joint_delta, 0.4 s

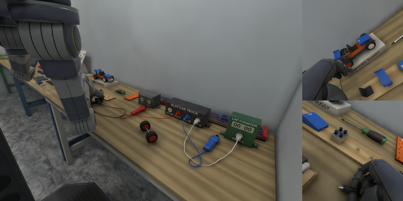R joints -50 20 -11 81 -19 -68 61, 380 193 -5, -3 25 -97, 99 14 0, 0, tips 17 36 105, 21 56 107, 6 43 68, -10 40 61, -21 40 55. L joints 80 53 -36 86 55 -94 -25, 427 538 196, 0 0 -100, -100 0 0, 96, tips 15 12 123, 21 -106 124, 4 -106 125, -13 -107 122, -28 -104 102. Torso joints 584. Base. Camera -59 -620 414, 72 56 -41, 62 -78 4

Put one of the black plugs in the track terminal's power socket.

R500505500510504485494500t503515492i501485491m500500495r500501496l500501497 B500500500
